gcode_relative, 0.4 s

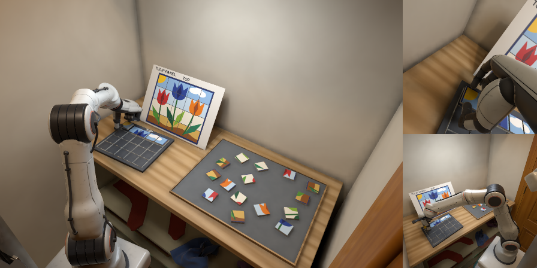R 653 308 33, 1 12 -99, 100 -9 0, 24, tips 24 35 155, 24 97 157, 9 64 89, -14 61 80, -31 59 72. Base. Camera -213 -435 858, 73 28 -62, 39 -92 4

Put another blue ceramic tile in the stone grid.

G91 G1 X-0.9 Y-0.1 Z-8.1 A0.0 B0.0 C0.0 S9.1
